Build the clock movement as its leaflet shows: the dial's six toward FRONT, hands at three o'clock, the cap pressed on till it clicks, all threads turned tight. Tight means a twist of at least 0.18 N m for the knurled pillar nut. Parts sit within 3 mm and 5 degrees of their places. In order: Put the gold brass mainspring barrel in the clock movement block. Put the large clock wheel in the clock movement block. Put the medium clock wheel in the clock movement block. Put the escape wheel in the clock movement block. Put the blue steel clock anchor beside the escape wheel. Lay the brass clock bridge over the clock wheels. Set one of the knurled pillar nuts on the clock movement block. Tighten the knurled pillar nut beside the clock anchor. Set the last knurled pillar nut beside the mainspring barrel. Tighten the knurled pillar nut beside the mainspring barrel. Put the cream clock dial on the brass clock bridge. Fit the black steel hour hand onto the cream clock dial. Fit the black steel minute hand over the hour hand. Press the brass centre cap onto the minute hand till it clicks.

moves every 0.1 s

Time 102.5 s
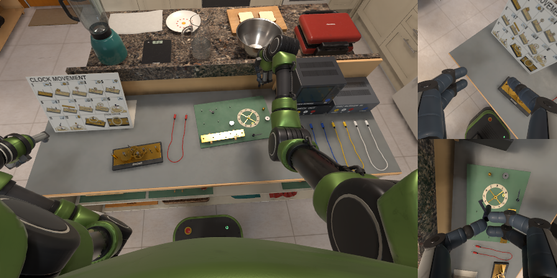C563 R555669411500600500536500407000t500491630i512510631m488505629e554628310 L356640313459584536566500575067t500543645i512459647m488459647e426649249

R500477498e500475500 L500477499e501475500
R500481498e500475500 L500481498e504476498
R501487499e500481500 L500487498e504482498
R501493499t500504498i500496499
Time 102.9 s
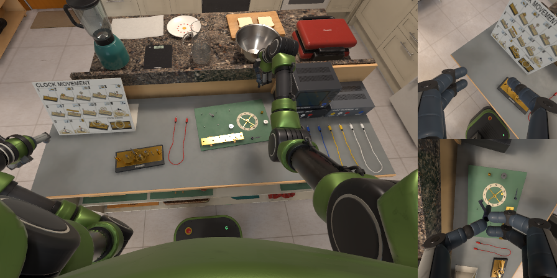C563 R554671411500600500536500407000t500491630i512510631m488505629e554628309 L356642313459584536566500575067t500543645i512459647m488459647e427649248

L501497499
hold
hold
Ri500494497
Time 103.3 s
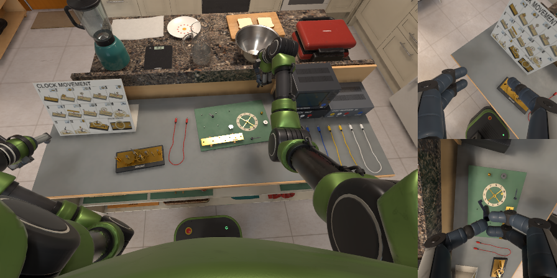C563 R555671411500600500536500407000t500492629i512511632m488505629e554628309 L356642313459584536566500575067t500543645i512459647m488459647e427649248

hold
hold
B500503500
B500509500
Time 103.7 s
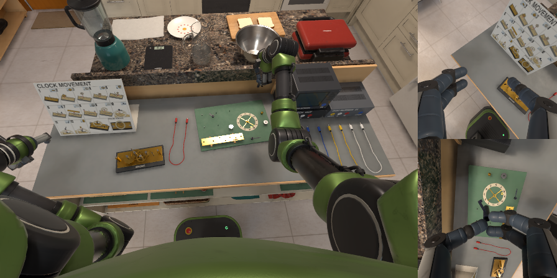C563 R554671411500600500536500407000t500492629i512510632m488505629e554628309 L356642313459584536566500575067t500543645i512459647m488459647e427649248

B500515500
B500521500
B500527500
B500532500
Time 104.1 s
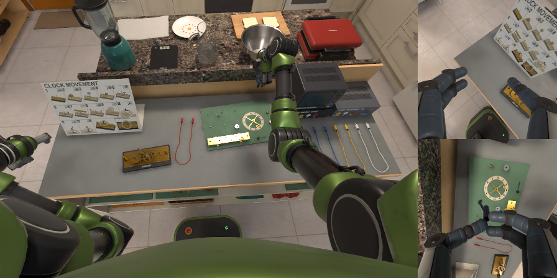C563 R554671411500600500536500407000t500492629i512510632m488505629e555628309 L356642313459584536566500575067t500543645i512459647m488459647e428649248

B500536500
B500541500
B501546500
B501550500
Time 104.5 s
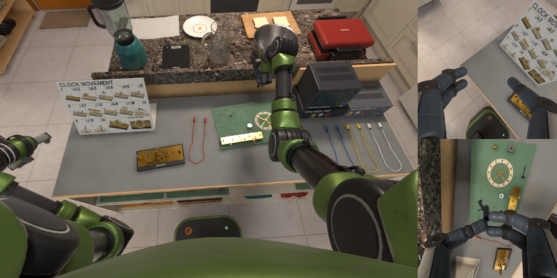C563 R554671411500600500536500407000t500492629i512510632m488505629e556628310 L356642313459584536566500575067t500543645i512459647m488459647e429649249

B500554500
B500557500
B500560500
B500563500
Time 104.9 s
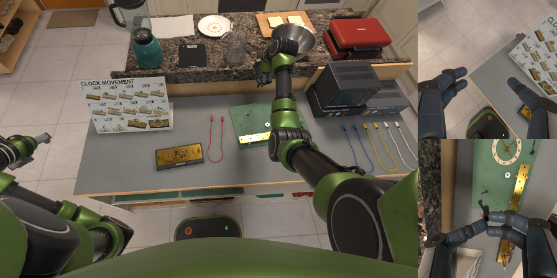C563 R554671411500600500536500407000t500492629i512510632m488505629e558628310 L356642313459584536566500575067t500543645i512459647m488459647e430649248

B500564500
B500565500
B500566500
B501567500
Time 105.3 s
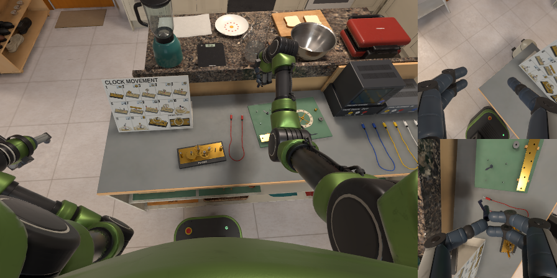C563 R554671411500600500536500407000t500492629i512510632m488505629e558628310 L356642313459584536566500575067t500543645i512459647m488459647e431649249

Rt500502499i500493496 B501567500
B500566500
B500565500
B500563500
